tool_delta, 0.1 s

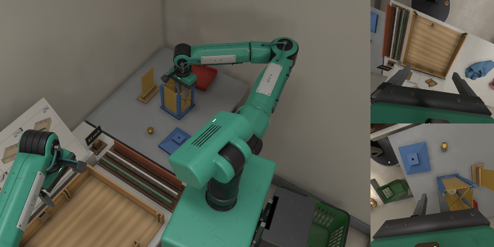R -4 1098 1007, 0 100 0, -78 0 63, 28. L -346 903 463, 0 100 0, -41 0 -91, 110. Base. Camera 1316, 0 79 61, 100 -1 0

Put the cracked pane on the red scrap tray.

R464521472500500500500 L500500500500500500500 B500500500
